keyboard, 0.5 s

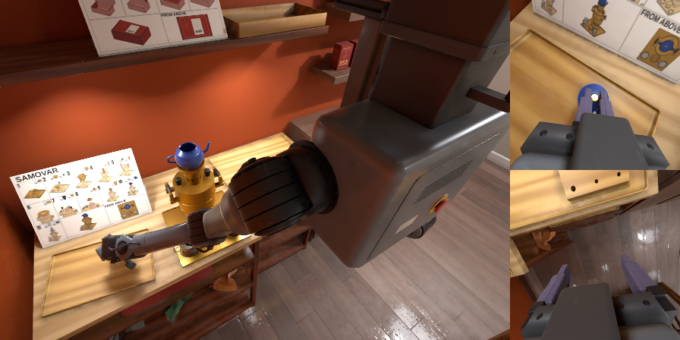R 304 784 825, -7 99 14, 89 0 46, 94. L -529 911 549, -48 74 47, 70 1 71, 15. Base. Camera 1732, 2 67 74, 100 -3 0

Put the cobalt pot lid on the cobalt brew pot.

L> d16 r81 w16 e2 x6
